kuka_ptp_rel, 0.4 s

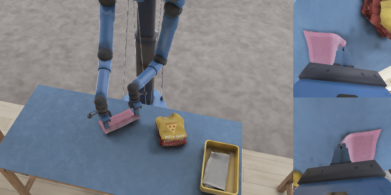R joints -11 44 33 6 -68 -124, 679 -80 117, 13 12 -98, -72 -67 -18, 4. L joints -21 14 82 -9 -91 -27, 526 86 117, 13 12 -98, 72 67 18, 3. Torso joints 798. Base. Camera 1659 400 1691, -63 -14 -77, -23 97 1

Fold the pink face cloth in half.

R: PTP_REL {A1 -0.40, A2 3.40, A3 -7.28, A4 -0.43, A5 3.45, A6 0.21}
R: GRIP(2.5)
L: PTP_REL {A1 0.40, A2 0.30, A3 -1.05, A4 0.05, A5 0.78, A6 -0.28}
L: GRIP(3.3)
